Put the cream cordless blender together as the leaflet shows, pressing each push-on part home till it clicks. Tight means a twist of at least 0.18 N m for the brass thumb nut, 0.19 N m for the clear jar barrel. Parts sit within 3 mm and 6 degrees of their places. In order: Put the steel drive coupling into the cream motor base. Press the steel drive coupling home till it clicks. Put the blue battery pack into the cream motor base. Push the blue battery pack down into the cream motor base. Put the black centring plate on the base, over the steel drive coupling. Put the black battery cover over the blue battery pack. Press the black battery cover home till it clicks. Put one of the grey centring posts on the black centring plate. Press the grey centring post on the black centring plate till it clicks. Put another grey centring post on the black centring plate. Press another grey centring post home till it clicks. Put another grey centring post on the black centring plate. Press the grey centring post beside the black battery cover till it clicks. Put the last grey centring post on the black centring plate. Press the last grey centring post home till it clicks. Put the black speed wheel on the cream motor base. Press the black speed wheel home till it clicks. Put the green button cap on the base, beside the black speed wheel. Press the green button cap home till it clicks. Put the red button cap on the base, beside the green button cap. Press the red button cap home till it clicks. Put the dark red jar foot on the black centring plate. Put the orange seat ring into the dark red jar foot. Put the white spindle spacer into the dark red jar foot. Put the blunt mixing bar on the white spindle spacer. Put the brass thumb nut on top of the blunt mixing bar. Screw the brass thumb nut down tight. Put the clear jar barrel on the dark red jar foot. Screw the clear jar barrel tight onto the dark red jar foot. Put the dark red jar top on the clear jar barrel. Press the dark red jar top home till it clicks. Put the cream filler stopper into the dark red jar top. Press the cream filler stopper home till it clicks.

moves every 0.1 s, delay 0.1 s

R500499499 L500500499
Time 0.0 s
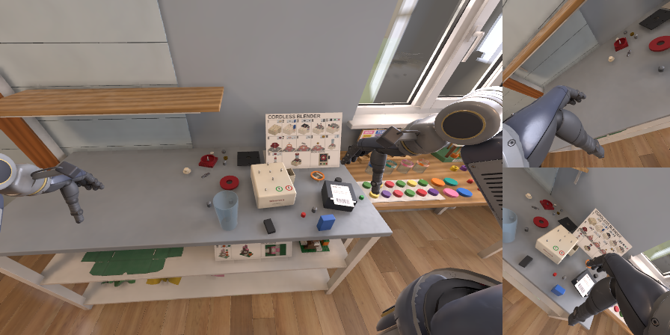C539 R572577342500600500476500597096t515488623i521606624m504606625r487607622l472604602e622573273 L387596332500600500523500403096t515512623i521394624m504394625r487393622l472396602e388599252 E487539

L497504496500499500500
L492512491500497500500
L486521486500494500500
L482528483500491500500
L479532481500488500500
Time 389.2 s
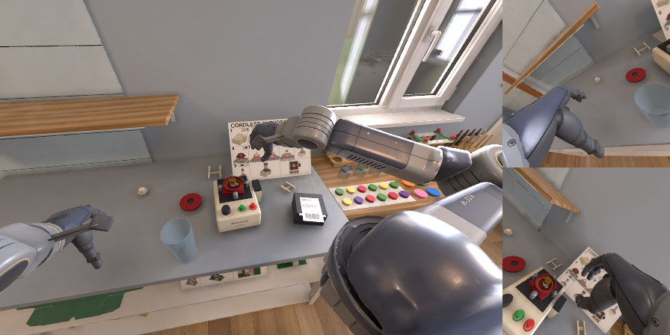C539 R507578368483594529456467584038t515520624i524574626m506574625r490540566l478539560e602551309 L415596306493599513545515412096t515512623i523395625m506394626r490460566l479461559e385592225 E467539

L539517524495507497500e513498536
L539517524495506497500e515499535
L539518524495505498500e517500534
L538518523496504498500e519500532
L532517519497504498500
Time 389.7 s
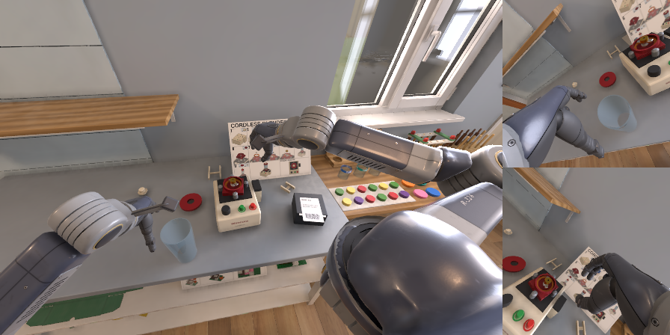C539 R507578368483594529456467584038t515520624i524574626m506574625r490540566l478539560e602551309 L437607320498600503536503407096t515512623i523395625m506394626r490460566l479461559e392591245 E467539

L524516514498503499500
L514515507
L506513502
L501508499
hold
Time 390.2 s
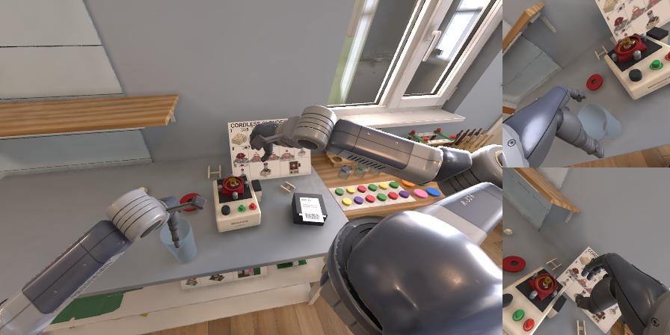C539 R507578368483594529456467584038t515520624i524574626m506574625r490540566l478539560e602551309 L446615326500600500533500406096t515512623i523395625m506394626r490460566l479461559e399593253 E467539

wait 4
L499499498
hold
L499499498
hold
hold
L495504500
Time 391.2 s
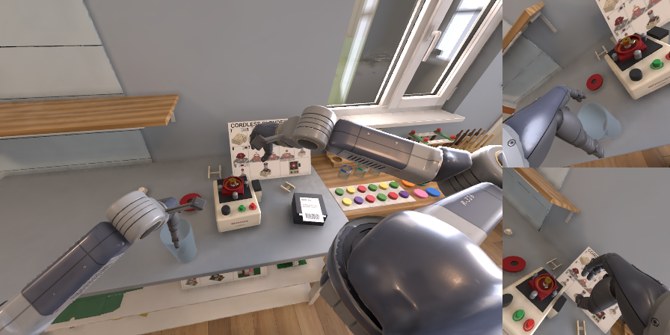C539 R507578368483594529456467584038t515520624i524574626m506574625r490540566l478539560e602551309 L446615326500600500533500406096t515512623i523395625m506394626r490460566l479461559e399593253 E467539

L490509501
L492514501
L496517500500501500500e498506492
L498514499
L500509499
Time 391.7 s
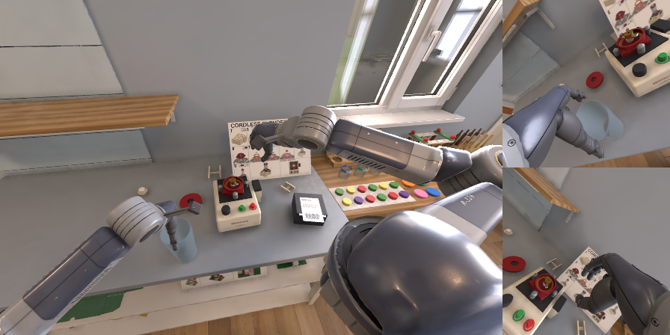C539 R507578368483594529456467584038t515520624i524574626m506574625r490540566l478539560e602551309 L443621326500600500532500405096t515512623i523395625m506394626r490460566l479461559e398596249 E467539

L500505499
hold
hold
L500499498
Lt500497501i500505501m500504500
Lt500496501m500505500
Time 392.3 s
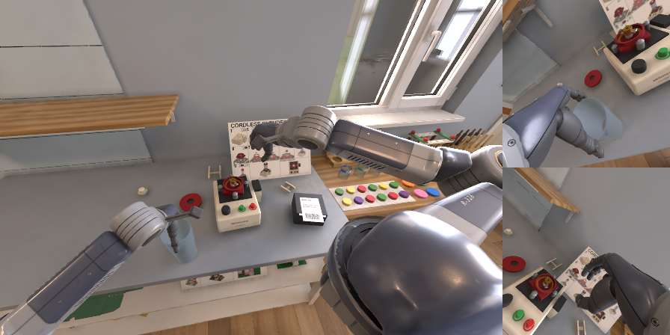C539 R507578368483594529456467584038t515520624i524574626m506574625r490540566l478539560e602551309 L443624326500600500532500405096t515512623i523395625m506394626r490460566l479461559e398597248 E467539

L500500499t500496501i501504500
L500501498t500495501i501496499m500504500
Lt500498501m500504500
Lm500504500
Lm500504500
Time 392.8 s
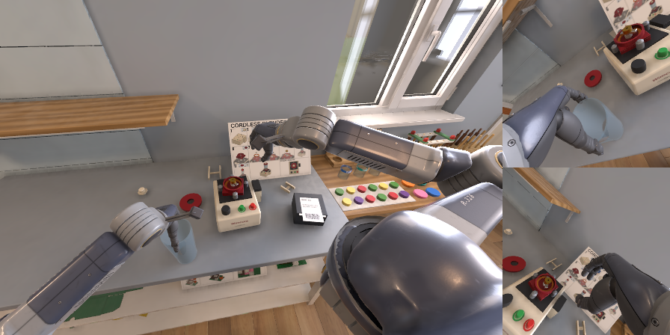C539 R507578368483594529456467584038t515520624i524574626m506574625r490540566l478539560e602551309 L443624326500600500532500405093t515508624i524398626m506401626r490460566l479461559e398598248 E467539

Lm500504500
Lm500505500
Lt500495501i500501500m500501500
Lt500489502i499504501m500503500r500499498l500500498
Lt500483503i499507502m500506500r500500497
Lt500486503m500508500l501500497
Lt500487502i500506502m500511500r500500497
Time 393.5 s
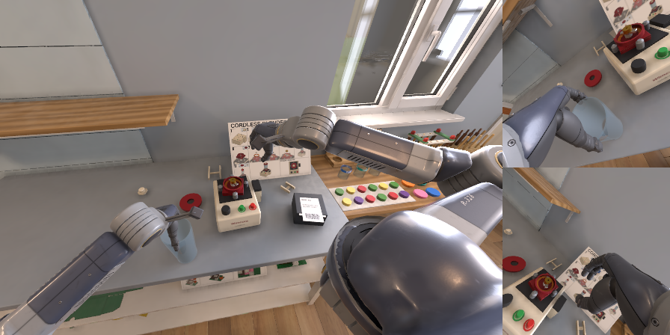C539 R507578368483594529456467584038t515520624i524574626m506574625r490540566l478539560e602551309 L443624326500600500532500405088t515504625i523399626m506403625r490460564l479460557e398598248 E467539

Lr500500497l501499498
L499498499l500500498
L499489500501499500500i500505501r500500497l500500498
L498478502501498500500
L493469511503494501500r500499497l500499498
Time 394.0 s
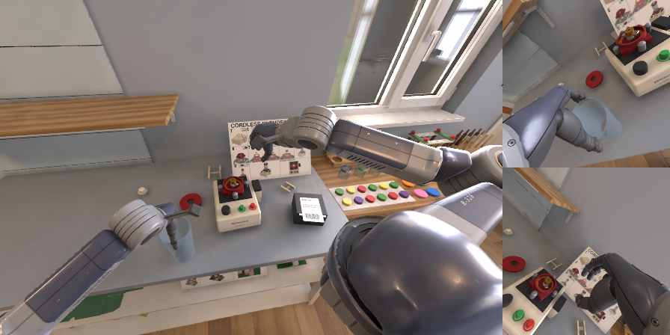C539 R507578368483594529456467584038t515520624i524574626m506574625r490540566l478539560e602551309 L442621327500600500533500406088t515505625i524401626m506403626r490460560l479460554e398597248 E467539

L487465521505490502500e502478519
L484466526506488503500e504476521
L484469526506486503500r500499498l500499498e506478520
L484471526507485503500e509479520
L484471526507486504500e511479520
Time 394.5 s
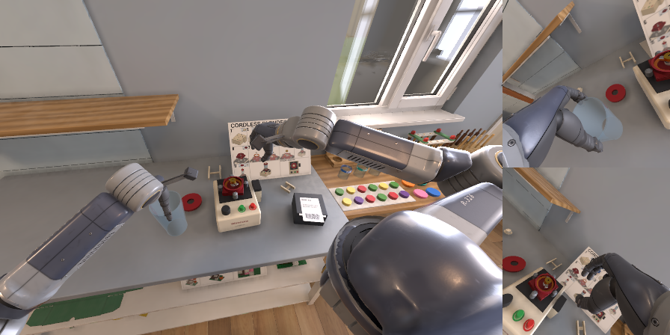C539 R507578368483594529456467584038t515520624i524574626m506574625r490540566l478539560e602551309 L435604340494599509552511415087t515505625i524401626m506403626r490459557l478459552e400586258 E467539

L484471526506486505500r500499499e513478520
L485471526506486505500e515477520
L486473523505488504500e514478517
L488478519504492503500
L491484513503495503500
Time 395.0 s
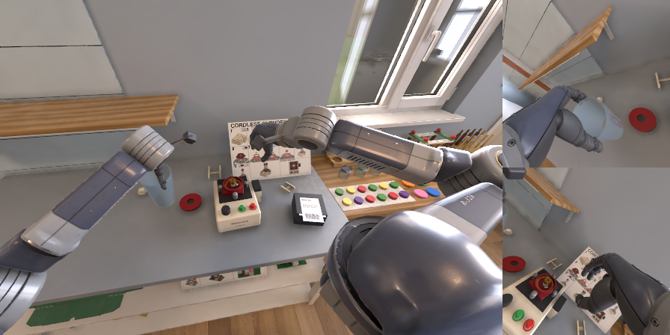C539 R507578368483594529456467584038t515520624i524574626m506574625r490540566l478539560e602551308 L426589355483597516570523433087t515505625i524401626m506403626r490458556l478458551e407574269 E467539

L494489508502497502500
L497494503501498501500
L499497500
hold
hold
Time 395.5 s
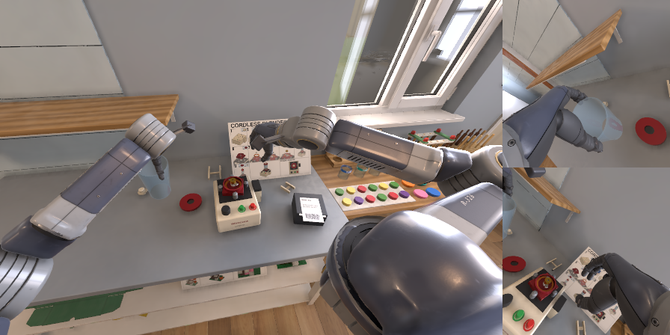C539 R507578368483594529456467584038t515520624i524574626m506574625r490540566l478539560e602551308 L423585359480597517573526436087t515505625i524401626m506403626r490458556l478458551e410570272 E467539

B500500499
B502501492
B506503480
B511504465
Lt499487502i499503501m501510500r499499500 B515505452
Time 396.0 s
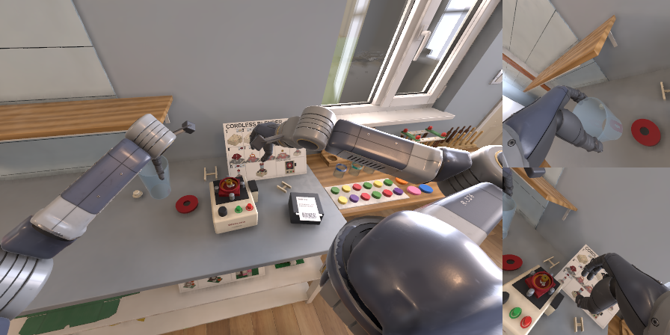C539 R507578368483594529456467584038t515520624i524574626m506574625r490540566l478539560e601551310 L423585359480597517572526436087t515505625i524401626m506403626r490458556l478458551e409570271 E467539

B518506442
B520507436
B521508431
B521508429
B521507431
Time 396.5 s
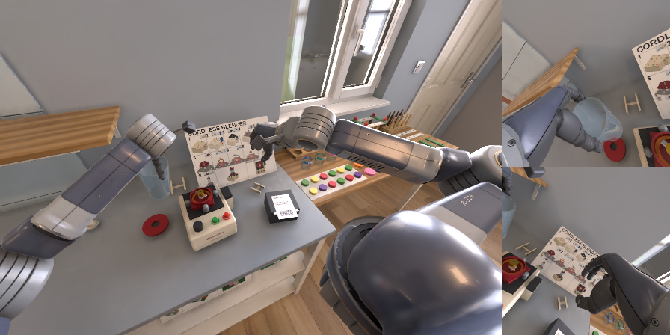C539 R507578368483594529456467584038t515520624i524574626m506574625r490540566l478539560e601551310 L423585359480597517572526436088t514505625i523400626m506403626r490457556l478458551e410570268 E467539

B520506437
B517506444
B514505454
B510504467
B505502482
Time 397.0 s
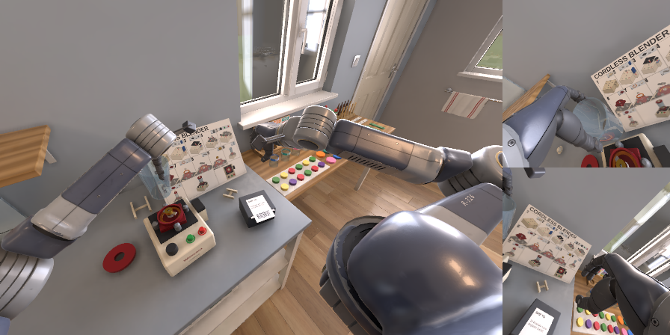C539 R507578368483594529456467584038t515520624i524574626m506574625r490540566l478539560e602551309 L424585358480597517572526436088t514505625i523400626m506403626r490457556l478458551e410570270 E467539

hold
hold
hold
hold
hold
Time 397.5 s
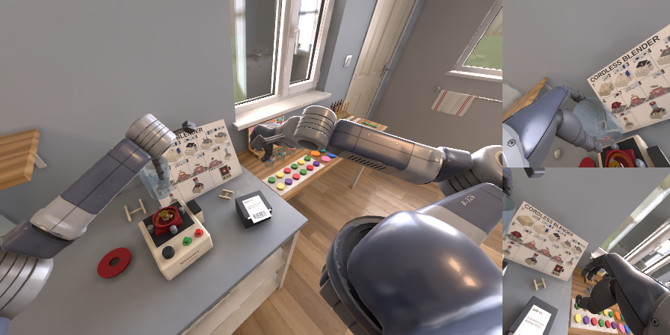C539 R507578368483594529456467584038t515520624i524574626m506574625r490540566l478539560e602551309 L423585359480597517572526436088t514505625i523400626m506403626r490457556l478458551e410570272 E467539

Le499496500
L500498498e495483499
Le492473497
Re500500501 Le493471496
Le496471497
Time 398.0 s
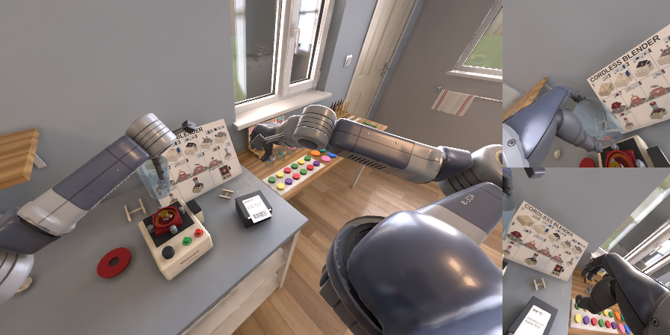C539 R507578368483594529456467584038t515520624i524574626m506574625r490540566l478539560e602551308 L423585359480597517573526436088t514505625i523400626m506403626r490457556l478458551e407563271 E467539

Le498470497
Lt501488502i500505501m500510500e499469495
L500499498e502470496
Le502480497
hold
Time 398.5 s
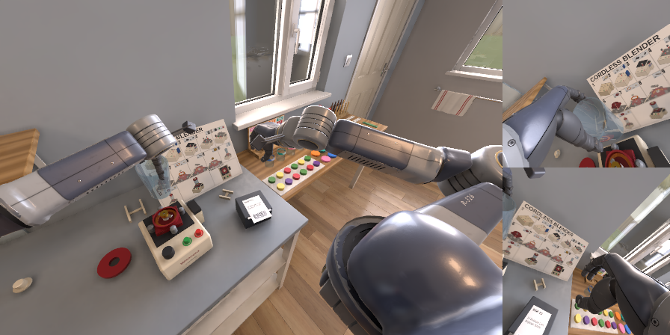C539 R507578368483594529456467584038t515520624i524574626m506574625r490540566l478539560e602551308 L423585359480596517573526436088t515505625i524401626m506404626r490457556l478458551e406547268 E467539

hold
hold
L503490502499499499500
L508481505498497497500
L517483510496493495500
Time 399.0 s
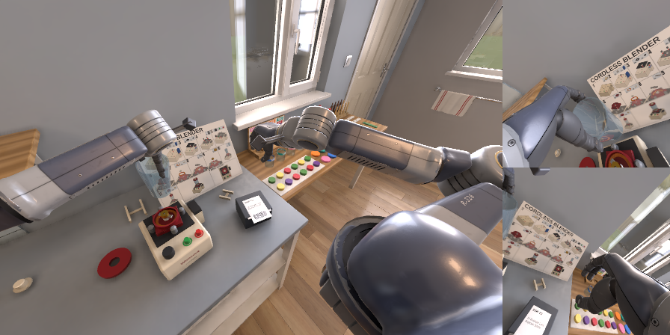C539 R507579368483594529456467584038t515520624i524574626m506574625r490540566l478539560e603551308 L425583360482597516574524437087t515505625i524402626m506404626r490457556l478458551e408544269 E467539

L525491511494490493500
L525500496494491491500e526499514
L516506478494495491500e500499500
L496503466495503493500t499487502i500503501e473499485
L481498461497509495500
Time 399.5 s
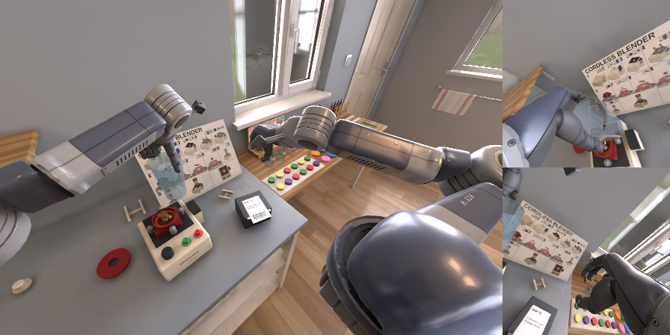C539 R506579368483594529456467584038t515520624i524574626m506574625r490540566l478539560e601551308 L435581357495600503583506445088t515505625i524401626m506404626r490457556l478458551e417543275 E467539

L477498465498510497500
L482501474498508498500
L491507485498504498500
L497510494
L499506498
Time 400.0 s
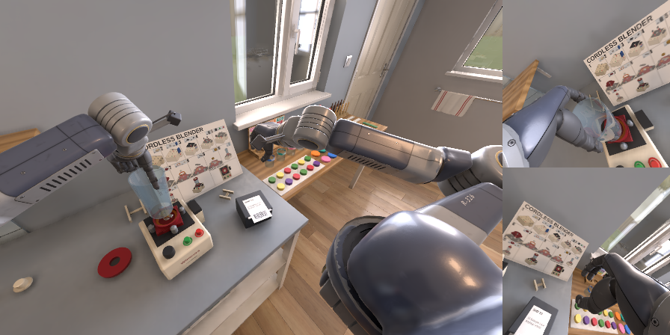C539 R507578368483594529456467584038t515520624i524574626m506574625r490540566l478539560e602551309 L427583343500600500575500434088t515505625i524400626m506404626r490457556l478458551e401544263 E467539

L499502498
hold
hold
hold
hold
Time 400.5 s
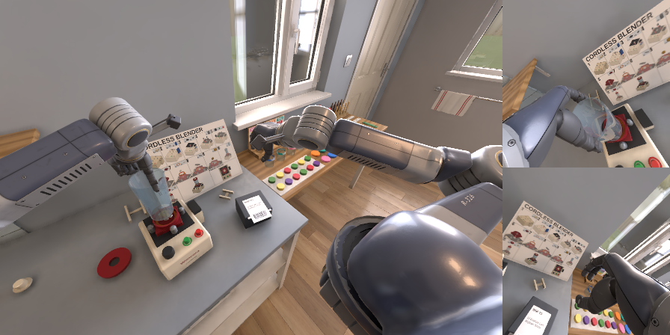C539 R507578368483594529456467584038t515520624i524574626m506574625r490540566l478539560e602551309 L427584343500600500576500434088t515505625i524400626m506404626r490457556l478458551e400545263 E467539

L500506499502500500500
L500512499503500501500e497503498
L499513499
L499511499501500500500
L500508498
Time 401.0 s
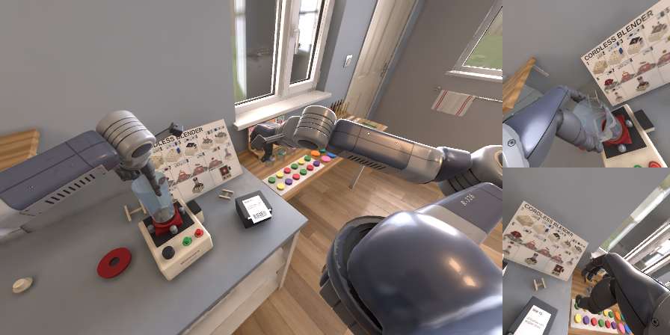C539 R507578368483594529456467584038t515520624i524574626m506574625r490540566l478539560e602551308 L427590344499600502576502435088t515505625i524400626m506404626r490457556l478458551e399547262 E467539

L500504498
hold
hold
hold
L499502498
L499504497t500488502i498505501
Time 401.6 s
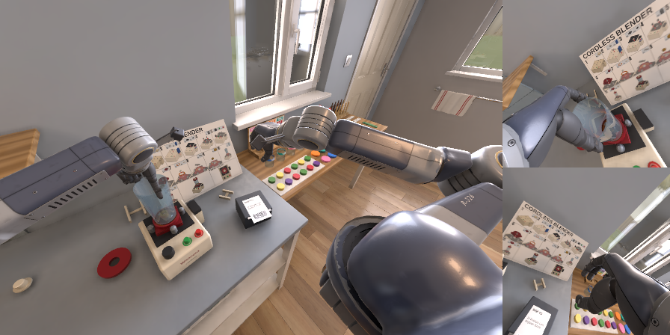C539 R507578368483594529456467584038t515520624i524574626m506574625r490540566l478539560e602551308 L427592344500600503575502434088t515505625i524400626m506404626r490457556l478458551e399548262 E467539

L499505497
L500504498
hold
hold
L500500499499511500500i500503501
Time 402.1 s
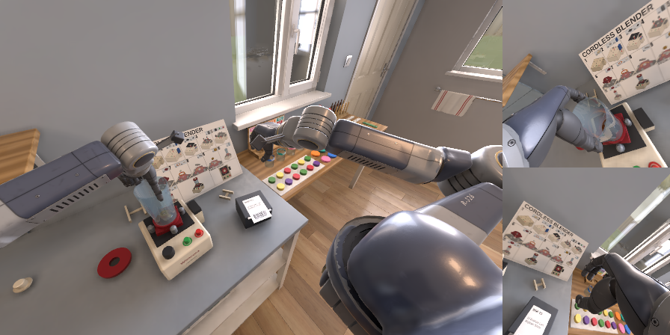C539 R507578368483594529456467584038t515520624i524574626m506574625r490540566l478539560e602551309 L427594343500600503576502435088t514505625i523401626m506403626r490457556l478458551e398550262 E467539

L500501499498524500500
L500501497498537500500t501489502e479508477
L500501497499548500500e477512473
L501501497500550500500e480513474
L501501496500547500500t500490501
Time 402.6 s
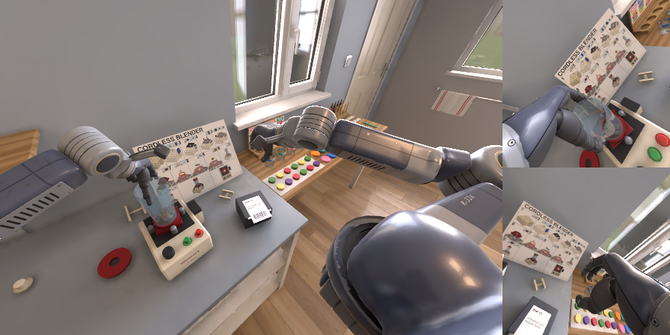C539 R507578368483594529456467584038t515520624i524574626m506574625r490540566l478539560e602551309 L426594343500600500522500403088t515505625i523400626m506403626r490457556l478458551e390553253 E467539

L500501497500545500500
L500501497499545499500
L499501497499544500500e507516511
L499501497499546500500
L499501497499548500500
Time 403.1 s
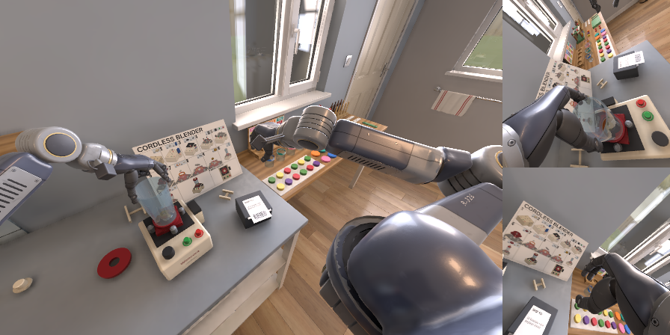C539 R507579368483594529456467584038t515520624i524574626m506574625r490540566l478539560e602551308 L426594343500600501441500419088t515504625i523400626m506403626r490457556l478458551e388563250 E467539

L498501498500547501500t498491502
L498501498500543501500e532485536
L499501497499531501500
L499500497500515501500
hold
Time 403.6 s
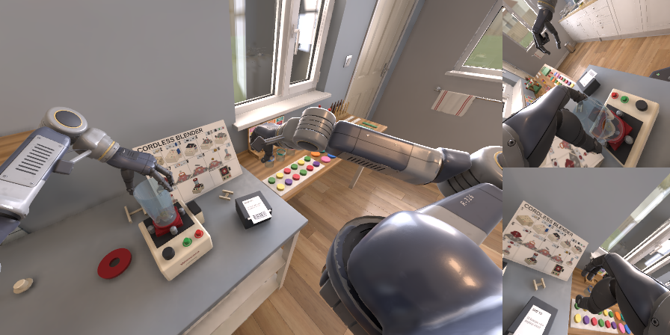C539 R507579368483594529456467584038t515520624i524574626m506574625r490540566l478539560e602551308 L426595343501600500402501480089t513506625i523401626m506404626r490457556l478458551e401561266 E467539

Lt502489502m500509500
hold
L499501498500499501500t501495501i500501500m500504500
L499501499500498501500t500501500i500501500m501500500
L498501500500492501500t500502500i500499500m500498500
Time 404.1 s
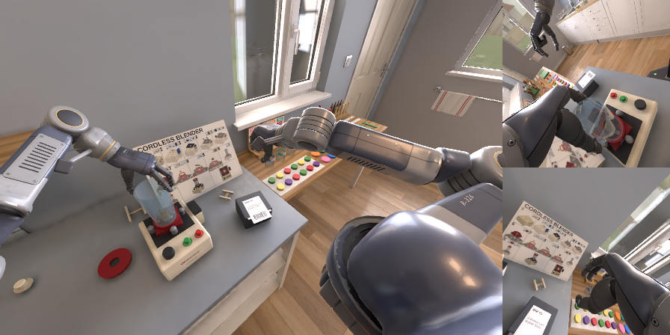C539 R507579368483594529456467584038t515520624i524574626m506574625r490540566l478539560e602551308 L426595343501600500402501481089t513506624i523400626m506404626r490457556l478458551e402561267 E467539

L498500499500482501500t500502500i500498500m500497500e484504486
L498500498500469501500t501502499m500496500
L498500498500457501500e470506466
L499499498501451500500m500498500
L500499498501452500500e480490472
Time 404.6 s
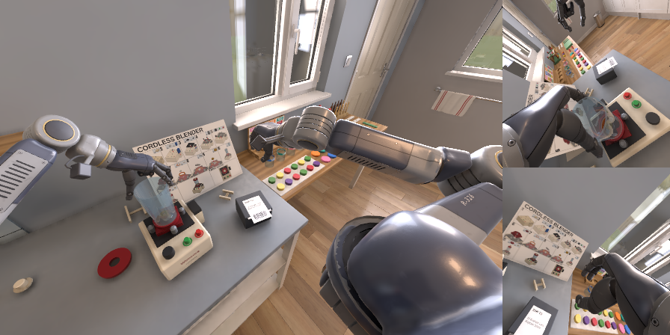C539 R507579368483594529456467584038t515520624i524574626m506574625r490540566l478539560e602551309 L426595343499600499426499433096t513511623i523397625m506399626r490457556l478458551e393563257 E467539

L501499499501455500500
L501499499500456499500i499502501e495475490
L500499499500456499500e502476500
L500499499500455500500i499502501
L500500498500454499500i499503501
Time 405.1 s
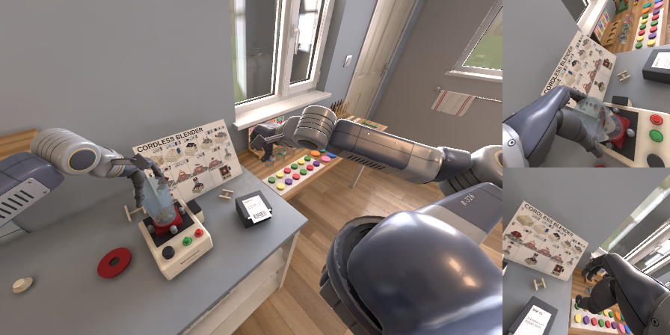C539 R507578368483594529456467584038t515520624i524574626m506574625r490540566l478539560e602551309 L426594343499600500503500400096t513511623i523398626m506399626r490457556l478458551e387553248 E467539

L500500498500452499500
L500500499500449500500e528485531
L500500499500449500500
L500499498500454500500e533496531
L500499498500465500500
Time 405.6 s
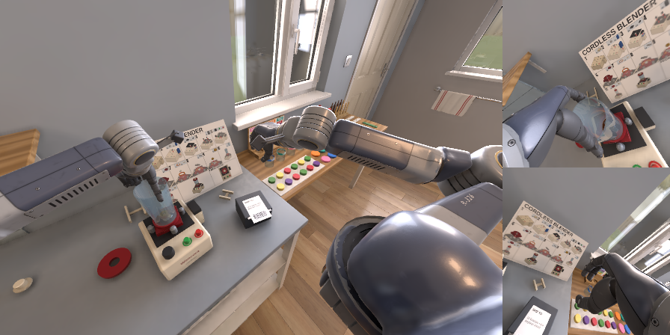C539 R507579368483594529456467584038t515520624i524574626m506574625r490540566l478539560e602551308 L426594343500600500582500443096t513511623i523399626m506399626r490457556l478458551e399544262 E467539

L500500497500482500500
L500500497500494500500
hold
hold
hold
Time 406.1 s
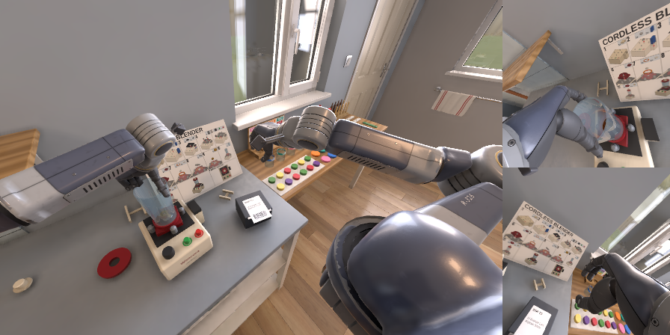C539 R507578368483594529456467584038t515520624i524574626m506574625r490540566l478539560e602551309 L426594343500600500594500465096t513511623i523399626m506399626r490457556l478458551e407544268 E467539

Li500501500
L501500499
hold
L502501498
Li500499500
hold
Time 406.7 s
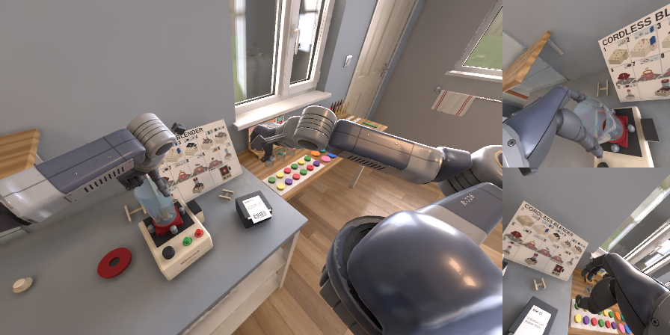C539 R507578368483594529456467584038t515520624i524574626m506574625r490540566l478539560e602551308 L426594343499600501594501465096t513511623i523400626m506399626r490457556l478458551e407544268 E467539

hold
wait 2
Lt502498501i501499499r500501502l500501502
L500500498500501500500t502493501m501503499r501503510l501503509
L501501498
L501501498500502500500t501499501m500504500r500501507l501501506
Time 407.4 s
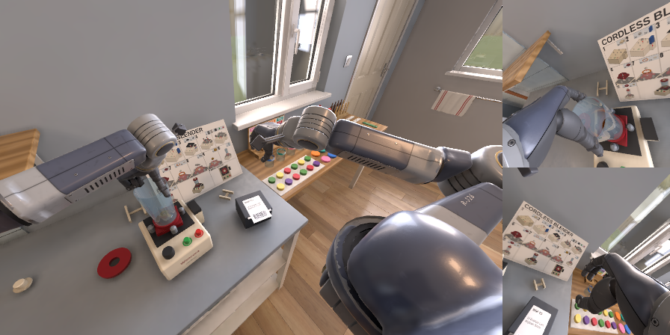C539 R507578368483594529456467584038t515520624i524574626m506574625r490540566l478539560e602551308 L426594343499600500593501464096t514509623i523397625m506399626r490459559l478460554e407545268 E467539

L500501498500504499500t500497502m500501500
L500501499500511499500t500492503i500503501m500504500r500500499l500499499e492498493
L501501498500520500500r500500497l500500498
L501501498499535500500t500495501i500503501l500500497
L500501498499549499500i500503501m500504501r500500497e467507469
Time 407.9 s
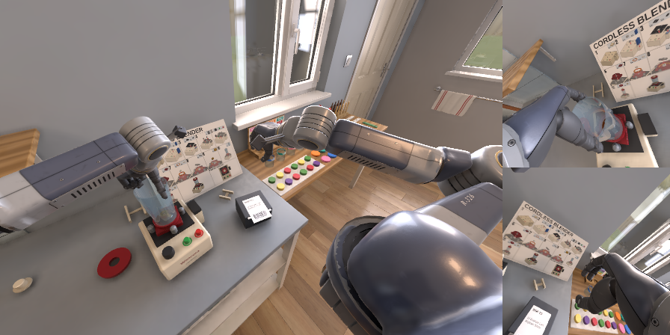C539 R507578368483594529456467584038t515520624i524574626m506574625r490540566l478539560e602551308 L427594343499600501586501449091t515505625i523398625m506401625r490460565l479461558e403544265 E467539

L500501497500553499500t500495501i500504501m500505501r500500497l501499498
L500501497500553500500t500494501i500505501l501499498e473515469
L500501498500550500500t500493501m500507500r500500497l501499498e481516477
L500501499500546499500t500491501i500506501m500509500l500500498
L500501499500544499500t501490501i500506501m500510500r500499497l500500498
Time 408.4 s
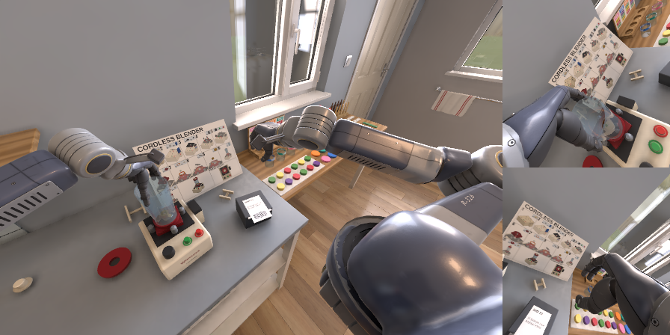C539 R507578368483594529456467584038t515520624i524574626m506574625r490540566l478539560e603551309 L427595343499600500508500400089t514504625i523399626m506401625r490460561l479460555e389550249 E467539

L500500498500544500500l500500498
L500500498500544500500l500499498e508521514
L500500498500546500500t500490502r500499498
L500500498500549501500l500499499e523504531
L500500499500546501500
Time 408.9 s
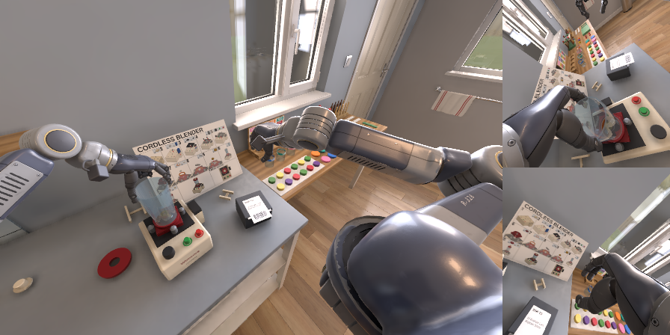C539 R507579368483594529456467584038t515520624i524574626m506574625r490540566l478539560e603551308 L427595343500600500430500428087t515504625i523401626m506402625r490459557l478459552e390563253 E467539

L500500499500541500500r499499499l500499499
L501500498500528500500
hold
L500500497500502501500
Li501502501m501506501r500499500
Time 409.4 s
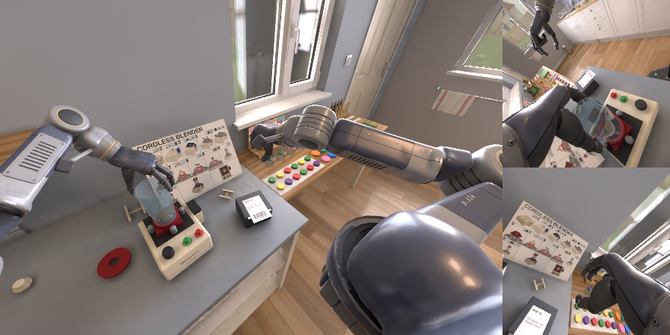C539 R507578368483594529456467584038t515520624i524574626m506574625r490540566l478539560e602551308 L427595343501600500402501481088t514506625i523402626m506403625r490458556l478458551e403560267 E467539

Lt500489502
Lt500495501i500501500m500503500
L499501499500498501500t500501500i499501500m500500499r500501500
L499501499500490501500t500502500i499499500m500498500
L499500498500480501500t501502500i500497500m500497500e480503481
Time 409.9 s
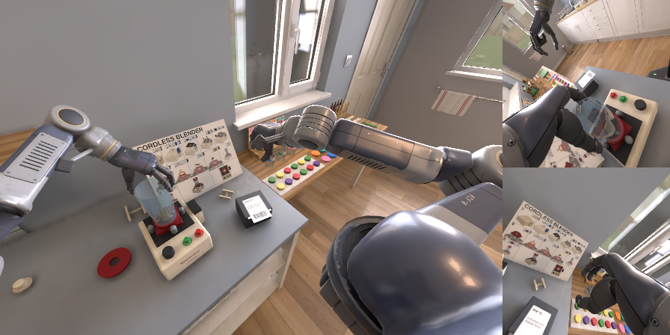C539 R507578368483594529456467584038t515520624i524574626m506574625r490540566l478539560e602551308 L427595343500600500402500480090t514507624i523402626m506403625r490457556l478458551e403560267 E467539

L499499498501467500500t501502499i500496499m500496500
L499499498501455500500t502502500i500496499m500493500r500501502l500501501
L500499498501452500500t502503499i500496499r500501506l501502505e474496468
L500499498500454500500t501502500i500495498r500501505l500502504
L500499498500456499500l501502504
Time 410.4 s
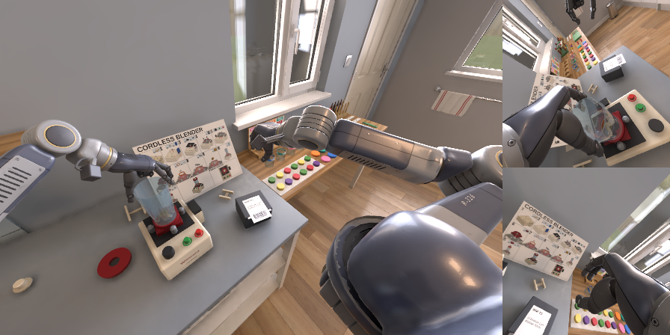C539 R507578368483594529456467584038t515520624i524574626m506574625r490540566l478539560e602551309 L427595343499600500435499424096t515511623i523396625m506395625r490459558l478459552e389561252 E467539

L501499499501457499500i501499500r500500502l501502503e497474492
L501499499501457499500r500500502l501501503e503476501
L500499498500456499500r500500502
L501500499500454500500r500500502
L501499500500452500500r500500502l500500501
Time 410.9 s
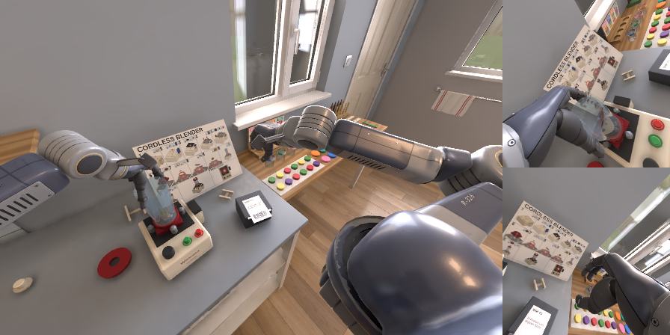C539 R507578368483594529456467584038t515520624i524574626m506574625r490540566l478539560e602551309 L427595343500600500513500401096t515512623i524394624m506394625r490459563l479462558e388549249 E467539

L500499499500449500500r500500502l500500501e530484532
L500499499500449500500r500500502
L500499499500454500500l500499501
L500500498500466500500e527500523
L500500498500483500500
